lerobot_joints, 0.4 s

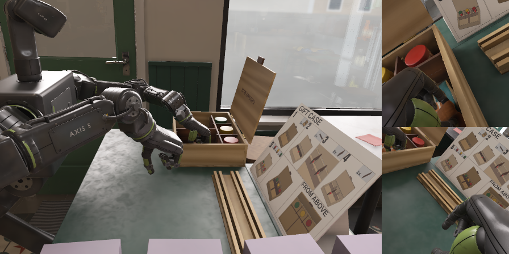R joints 135 74 -117 127 100 -59 31, 392 -218 984, -8 17 -98, 91 42 0, 19, tips 15 23 124, 15 71 126, 6 44 74, -10 41 66, -22 39 59. L joints 72 42 -74 108 47 -77 71, 535 136 838, 1 -12 -99, -100 -6 0, 11, tips 15 -27 125, 15 -63 126, 6 -44 75, -10 -40 67, -21 -39 60. Torso joints 309. Base. Camera 405 -832 1347, 9 92 -38, 100 -8 4
{"right_j1.pos": 135.0, "right_j2.pos": 74.2, "right_j3.pos": -116.8, "right_j4.pos": 126.7, "right_j5.pos": 100.4, "right_j6.pos": -59.4, "right_j7.pos": 31.3, "right_grip.pos": 20, "right_thumb_x.pos": 15.1, "right_thumb_y.pos": 22.9, "right_thumb_z.pos": 124.2, "right_index_x.pos": 15.2, "right_index_y.pos": 70.7, "right_index_z.pos": 125.7, "right_middle_x.pos": 6.4, "right_middle_y.pos": 43.7, "right_middle_z.pos": 74.0, "right_ring_x.pos": -9.6, "right_ring_y.pos": 40.6, "right_ring_z.pos": 66.0, "right_little_x.pos": -21.5, "right_little_y.pos": 39.1, "right_little_z.pos": 59.4, "left_j1.pos": 72.5, "left_j2.pos": 42.5, "left_j3.pos": -74.4, "left_j4.pos": 108.0, "left_j5.pos": 46.9, "left_j6.pos": -76.9, "left_j7.pos": 70.6, "left_grip.pos": 12, "left_thumb_x.pos": 15.1, "left_thumb_y.pos": -26.8, "left_thumb_z.pos": 124.6, "left_index_x.pos": 15.3, "left_index_y.pos": -62.6, "left_index_z.pos": 125.9, "left_middle_x.pos": 6.4, "left_middle_y.pos": -43.6, "left_middle_z.pos": 74.7, "left_ring_x.pos": -10.0, "left_ring_y.pos": -40.0, "left_ring_z.pos": 66.6, "left_little_x.pos": -21.4, "left_little_y.pos": -39.1, "left_little_z.pos": 60.0, "t1.pos": 308.7, "forward.pos": 0.0, "left.pos": 0.0, "turn_left.pos": 0.0}

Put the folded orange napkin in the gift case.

{"right_j1.pos": 135.0, "right_j2.pos": 74.2, "right_j3.pos": -116.8, "right_j4.pos": 126.7, "right_j5.pos": 100.4, "right_j6.pos": -59.4, "right_j7.pos": 31.3, "right_grip.pos": 20, "right_thumb_x.pos": 14.9, "right_thumb_y.pos": 22.3, "right_thumb_z.pos": 124.1, "right_index_x.pos": 15.1, "right_index_y.pos": 70.3, "right_index_z.pos": 125.7, "right_middle_x.pos": 6.3, "right_middle_y.pos": 43.8, "right_middle_z.pos": 74.2, "right_ring_x.pos": -9.7, "right_ring_y.pos": 40.4, "right_ring_z.pos": 66.1, "right_little_x.pos": -20.9, "right_little_y.pos": 39.2, "right_little_z.pos": 59.1, "left_j1.pos": 72.5, "left_j2.pos": 42.5, "left_j3.pos": -74.4, "left_j4.pos": 108.0, "left_j5.pos": 46.9, "left_j6.pos": -76.9, "left_j7.pos": 70.6, "left_grip.pos": 0, "left_thumb_x.pos": 15.1, "left_thumb_y.pos": -34.7, "left_thumb_z.pos": 124.6, "left_index_x.pos": 17.0, "left_index_y.pos": -51.9, "left_index_z.pos": 126.1, "left_middle_x.pos": 6.4, "left_middle_y.pos": -43.6, "left_middle_z.pos": 74.8, "left_ring_x.pos": -10.1, "left_ring_y.pos": -40.3, "left_ring_z.pos": 66.0, "left_little_x.pos": -21.2, "left_little_y.pos": -39.1, "left_little_z.pos": 60.1, "t1.pos": 308.7, "forward.pos": 0.2, "left.pos": 0.0, "turn_left.pos": 0.0}
